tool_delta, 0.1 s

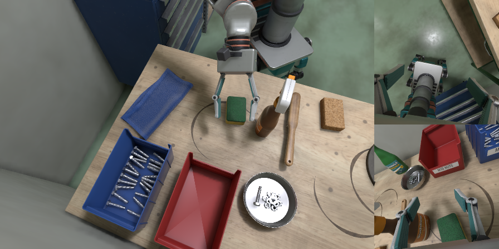R 120 590 286, -1 63 -78, -93 29 24, 88. L 622 458 673, 0 100 0, -91 0 -40, 144. Camera 709, -3 92 39, 100 3 0

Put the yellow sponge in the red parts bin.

R429504454490482470500 L500500500500500500500
